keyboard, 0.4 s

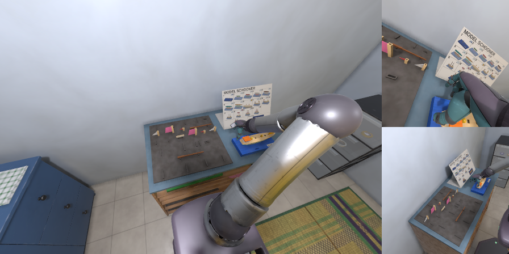R 295 671 554, -4 100 3, 0 -3 100, 47, tips 15 4 125, 15 89 126, 6 44 74, -10 40 66, -21 39 60. Base. Head -16 47. Camera 812, 0 74 67, 100 0 0

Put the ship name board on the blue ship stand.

> a71 r11 w11 e14 thumb 0 -3 0 index 0 3 0 middle 0 -1 1 ring 0 0 2 little 0 0 1
